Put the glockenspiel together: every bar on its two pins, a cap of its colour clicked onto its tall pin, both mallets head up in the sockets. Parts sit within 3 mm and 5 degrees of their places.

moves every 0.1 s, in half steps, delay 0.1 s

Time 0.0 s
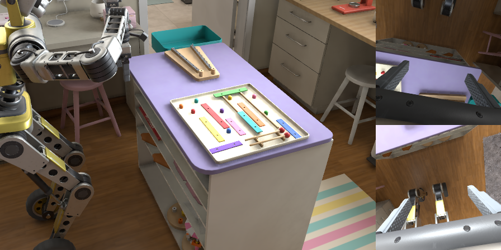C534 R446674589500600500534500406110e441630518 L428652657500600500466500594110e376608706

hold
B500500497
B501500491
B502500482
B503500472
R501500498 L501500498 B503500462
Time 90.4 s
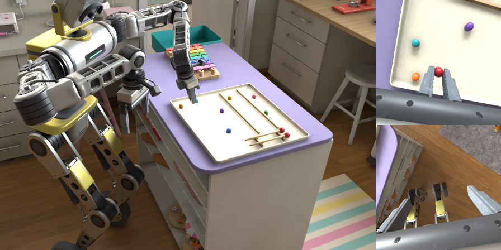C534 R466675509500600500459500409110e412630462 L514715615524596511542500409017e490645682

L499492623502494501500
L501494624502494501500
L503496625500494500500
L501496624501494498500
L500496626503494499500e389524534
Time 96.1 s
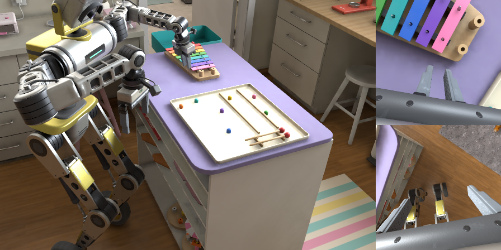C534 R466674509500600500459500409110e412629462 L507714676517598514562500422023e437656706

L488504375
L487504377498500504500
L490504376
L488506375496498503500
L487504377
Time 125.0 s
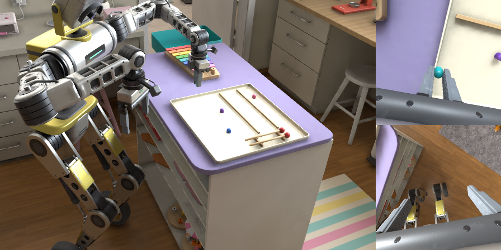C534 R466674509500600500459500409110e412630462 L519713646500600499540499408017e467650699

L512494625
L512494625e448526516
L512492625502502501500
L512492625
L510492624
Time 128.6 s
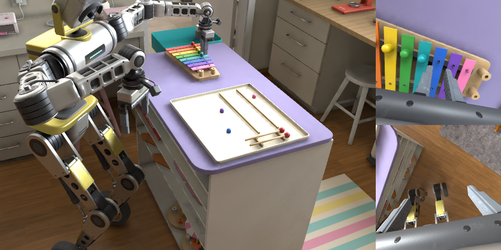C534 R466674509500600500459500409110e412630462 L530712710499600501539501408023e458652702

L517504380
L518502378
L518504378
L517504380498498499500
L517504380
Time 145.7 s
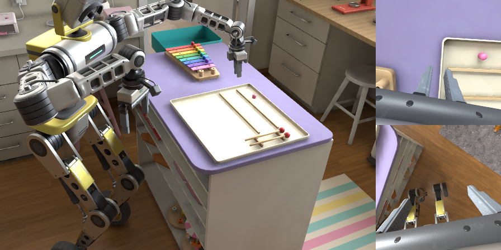C534 R466674509500600500459500409110e412630462 L570714659512599503523500403023e495642675

L567510410501510494500
L557516421501510494500
L542524444501506494500
L521530474
L507524494
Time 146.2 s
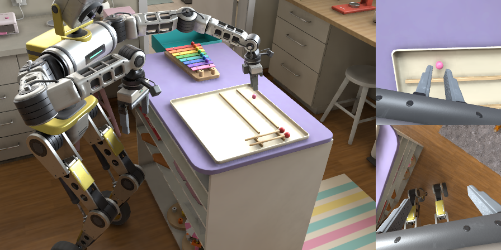C534 R466674509500600500459500409110e412630462 L583720640517599503516500401023e505648655

L503512499
hold
hold
hold
hold
L499514502500502500506
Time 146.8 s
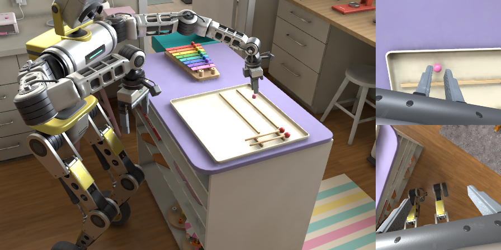C534 R466674509500600500459500409110e412630462 L583722640517598503516500401023e506649655

L497530501
L497536501
L500530500
L500518500
hold
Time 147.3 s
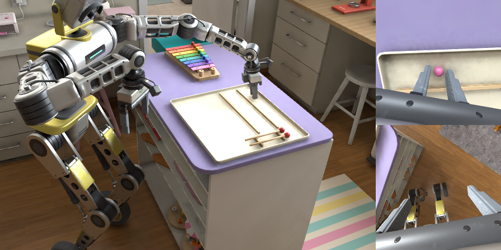C534 R466674509500600500459500409110e412630462 L583729640517598502515500401029e506653653

hold
hold
L500498500502500501471
hold
L500500500
hold
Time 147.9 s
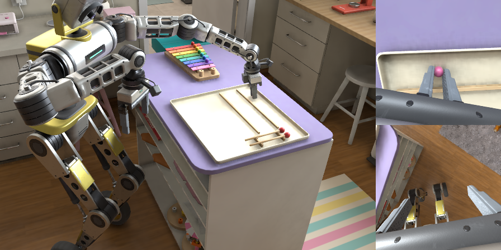C534 R466674509500600500459500409110e412630462 L583729641517599503515501401017e506653653

L500492500
L500474500
L498454504
L492438507
L478440527500498500500
L455456558500492500500
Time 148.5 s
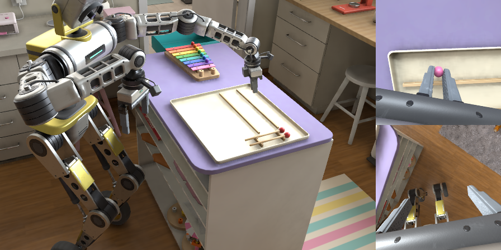C534 R466674509500600500459500409110e412630462 L582718642517598503515501401017e503645660

L436474580500490500500e445468598
L427486589497490501500
L424492590499490502500
L426492591499490502500
L428490592500488500500
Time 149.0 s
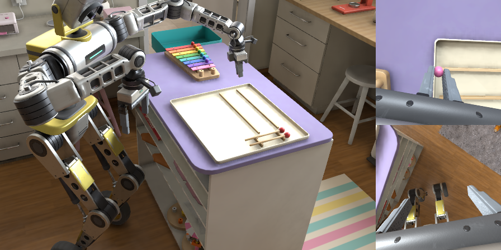C534 R466674509500600500459500409110e412630462 L565712662517598504524500403017e489642682

L427490594500488500500
L425490593499488502500
L426492591499490502500
L430496587502490501500
L439504577502490501500
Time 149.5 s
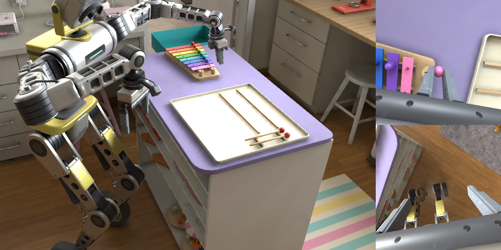C534 R466674509500600500459500409110e412630462 L543709691517598505535499406017e461653702

L458514556
L479524526500498500500
L494524508500498500500
hold
L500502500
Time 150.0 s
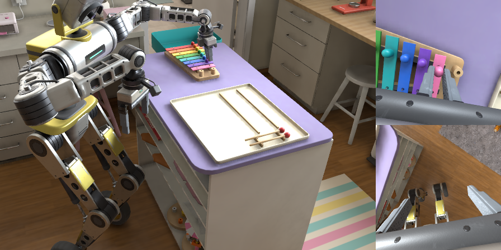C534 R466674509500600500459500409110e412630462 L535714701516598507539500408017e454656703

hold
hold
L501512498
L499522497
L501522498
L501518498
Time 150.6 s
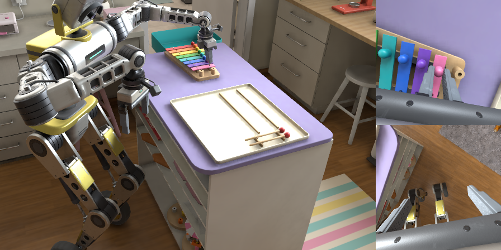C534 R466674509500600500459500409110e412630462 L535716700516598507539500408017e455656703

L500516500
L500514500
L500508500
hold
hold
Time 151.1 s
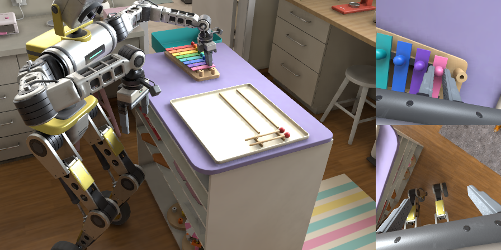C534 R466674509500600500459500409110e412630462 L535719700517598507539500408017e455655703

L500506500499500502510
L500506500499500502506
hold
hold
L500490500
L500478500
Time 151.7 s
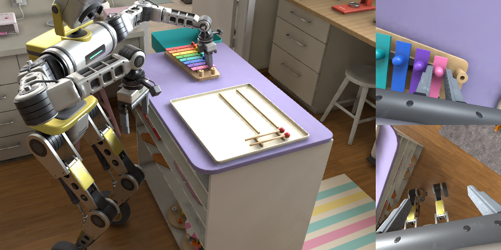C534 R466674509500600500459500409110e412630462 L535720700516599506539500408023e455655703

L499472502499500506500
L500472500495500515500
L503480499491500520500
L501490498491500520500
L500498500496500514500
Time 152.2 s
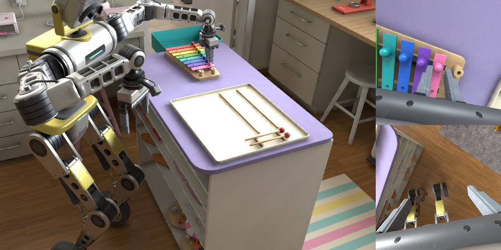C534 R466674509500600500459500409110e412630462 L535714700505600502539500408023e462652701

L500500500499500506500
L500500500499500502500
hold
hold
hold
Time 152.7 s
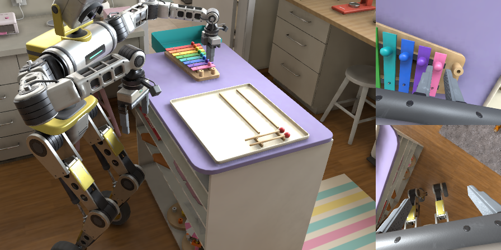C534 R466674509500600500459500409110e412630462 L536713700500600500539500408023e464651700

hold
L497502501
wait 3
L500500500500500500477
hold
hold
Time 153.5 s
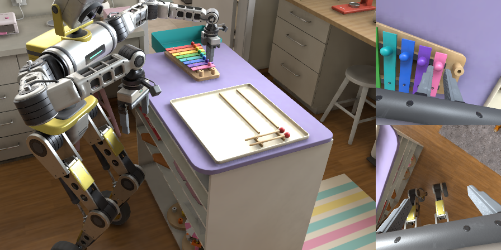C534 R466674509500600500459500409110e412630462 L535714700500600500539500408000e463652701

hold
L500506500
L502514501
L502522501
L501522498
